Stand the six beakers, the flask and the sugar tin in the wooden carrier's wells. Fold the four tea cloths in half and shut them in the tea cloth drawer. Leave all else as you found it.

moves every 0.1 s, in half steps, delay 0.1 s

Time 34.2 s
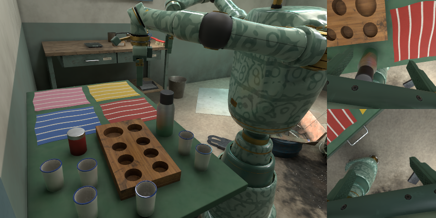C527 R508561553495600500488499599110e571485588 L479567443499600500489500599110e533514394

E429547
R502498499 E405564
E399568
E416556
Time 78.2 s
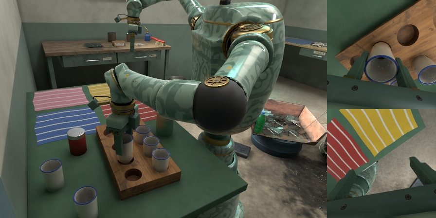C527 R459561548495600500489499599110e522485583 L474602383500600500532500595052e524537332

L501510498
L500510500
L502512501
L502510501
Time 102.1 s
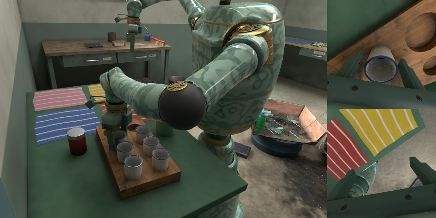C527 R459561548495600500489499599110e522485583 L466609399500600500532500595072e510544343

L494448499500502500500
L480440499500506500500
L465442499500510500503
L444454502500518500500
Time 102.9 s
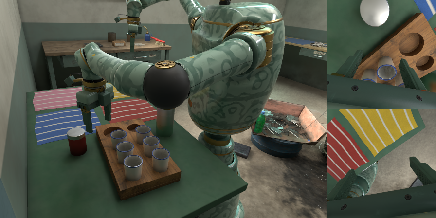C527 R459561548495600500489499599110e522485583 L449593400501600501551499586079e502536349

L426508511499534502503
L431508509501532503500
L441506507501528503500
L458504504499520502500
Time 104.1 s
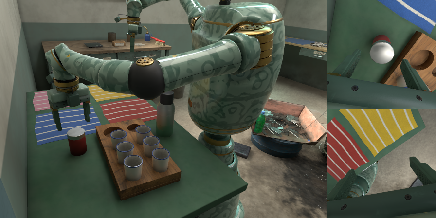C527 R459561548495600500489499599110e522485583 L429596402500600500575500566082e492539366

L500540500
L502550501
L502552501499498502500
L502548501
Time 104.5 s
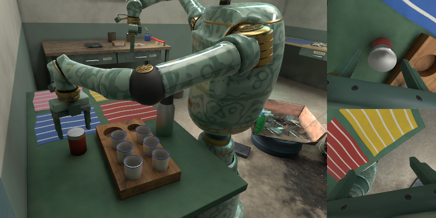C527 R459561548495600500489499599110e522485583 L429603402500600500575500566082e492544367

L500540500
L500530500
L500518500
hold
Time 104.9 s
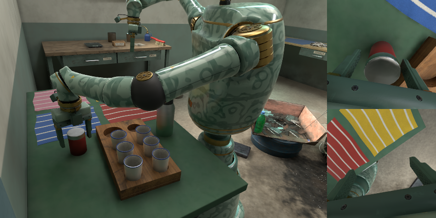C527 R459561548495600500489499599110e522485583 L429612402500600500575500567082e493548369

hold
L502498501
hold
L500500500500500500494
hold
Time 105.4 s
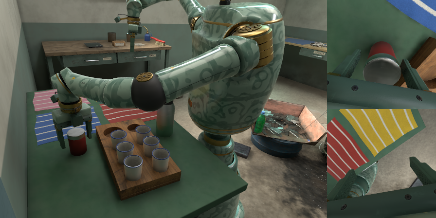C527 R459561548495600500489499599110e522485583 L429613402499600500575500567082e493549369

hold
L502498501500500500494
hold
L503498499500500500494
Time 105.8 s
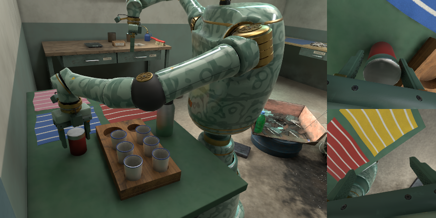C527 R459561548495600500489499599110e522485583 L429613402500600500575500567070e493549370

hold
L500500500500500500494
L500500500
L500500500500500500494
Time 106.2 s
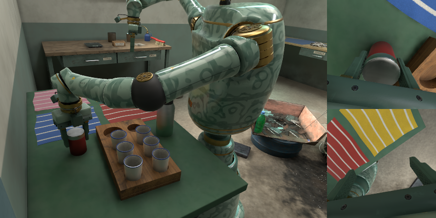C527 R459561548495600500489499599110e522485583 L429613402500600500575500567058e493549369

hold
hold
hold
L501498498500500500504
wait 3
L500492500
L502482501
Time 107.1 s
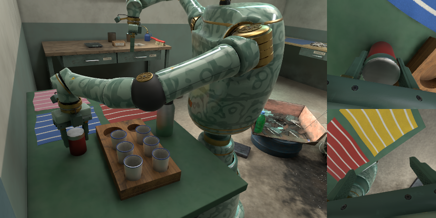C527 R459561548495600500489499599110e522485583 L429613402500600500575500567057e493549369

L502466501
L505454503
L515442510
L528440516
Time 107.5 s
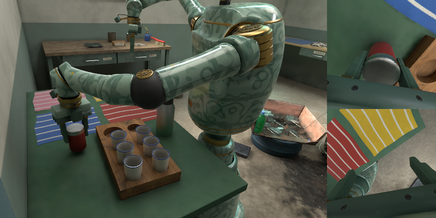C527 R459561548495600500489499599110e522485583 L429609402500600500575500567057e493546368

L544452523
L560466533
L571480541
L578490546
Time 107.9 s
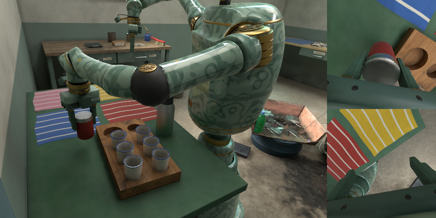C527 R459561548495600500489499599110e522485583 L437598407499600500575501567057e494541362

L581498548
L581500548501502498500
L582500546
L580500545
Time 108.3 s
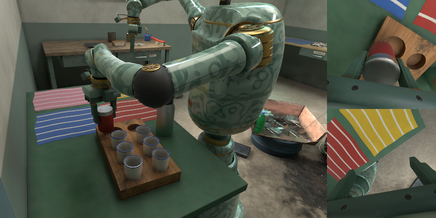C527 R459561548495600500489499599110e522485583 L453597417499600500575501566057e496540359

L578502546
L574504544
L562510537
L547514527
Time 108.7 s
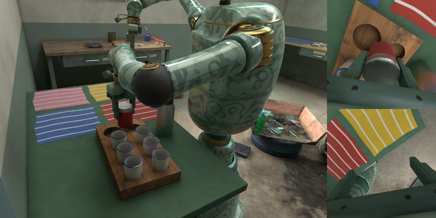C527 R459561548495600500489499599110e522485583 L469597426499600500575501566057e496540359

L530514517
L518510509
hold
hold
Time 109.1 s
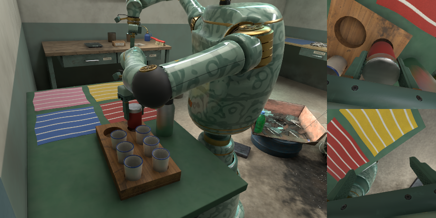C527 R459561548495600500489499599110e522485583 L476600430499600500575500566057e495542361

hold
L500500500
L500506500
L502508501
L502508501
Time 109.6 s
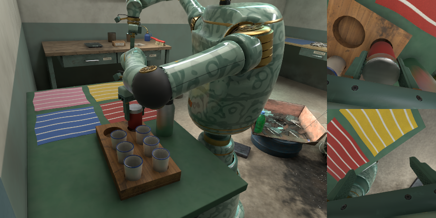C527 R459561548495600500489499599110e522485583 L476601430500600500575500566057e495542361

L502508501
L500510500
L500510500
L500508500
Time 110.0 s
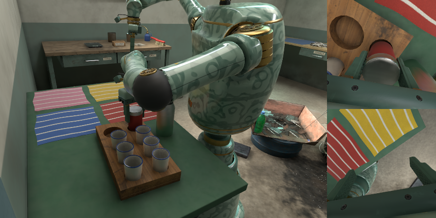C527 R459561548495600500489499599110e522485583 L476604431500600501575500566057e495544361

L502508501
L503508499
L503510499
L500510500
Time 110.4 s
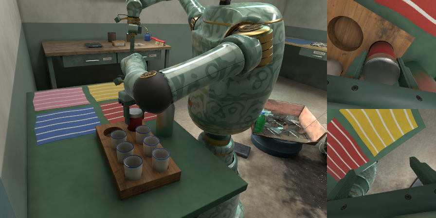C527 R459561548495600500489499599110e522485583 L476605431499600500575500566057e496545361

L500508500
L502508501
L503508499
L502510501
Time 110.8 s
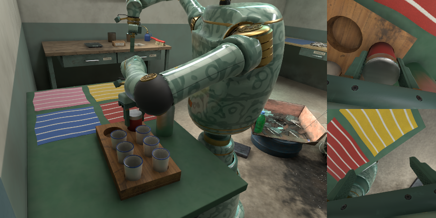C527 R459561548495600500489499599110e522485583 L476608431500600500575500566057e496547362

L502510501
L502508501
L501508498
L501508498
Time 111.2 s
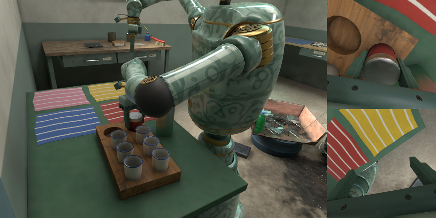C527 R459561548495600500489499599110e522485583 L476610431499600500575500566057e497548362

L500498500
hold
hold
L503498499
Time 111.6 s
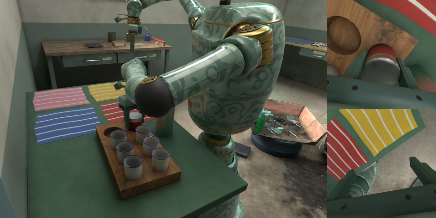C527 R459561548495600500489499599110e522485583 L476610431499600500575500566057e497548362

hold
hold
L500500500498500499519
hold
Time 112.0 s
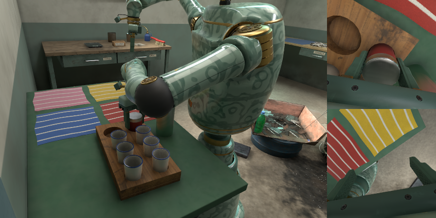C527 R459561548495600500489499599110e522485583 L476610431499600500575500566057e497548362

hold
L503498499
hold
hold
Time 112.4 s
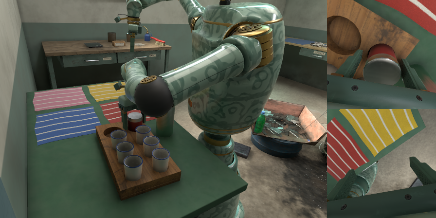C527 R459561548495600500489499599110e522485583 L476610431500600500575500566076e496548362

hold
L500490500
L500478500
L500458500
L500438500
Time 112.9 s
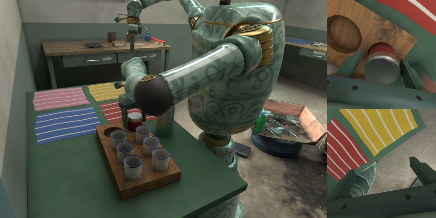C527 R459561548495600500489499599110e522485583 L476608431500600500575500566076e496547362

L500422500
L500412500
L502408501
L506408501
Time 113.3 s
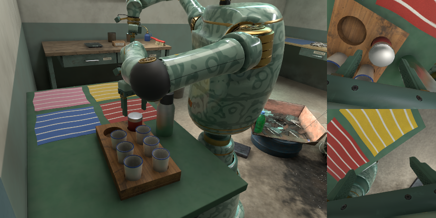C527 R459561548495600500489499599110e522485583 L476593431499600500575500566076e494536361

L518412504
L531420508e497442505
L549436513
L564454515501500498503
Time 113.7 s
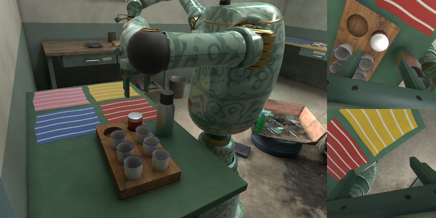C527 R459561548495600500489499599110e522485583 L479575432499600500575501566076e493522361

L577474519
L585488521
L584496520
L574498518e490482526
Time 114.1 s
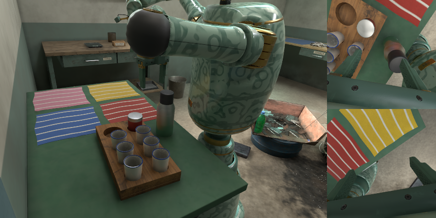C527 R459561548495600500489499599110e522485583 L494569436499600500575500566079e492513364

L553500514e491490524
L531500508e493500514
L516500503
L506500501
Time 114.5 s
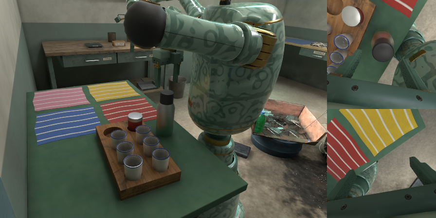C527 R459561548495600500489499599110e522485583 L505568439500600500575500566079e490511368

hold
hold
hold
L500506500
L500516500
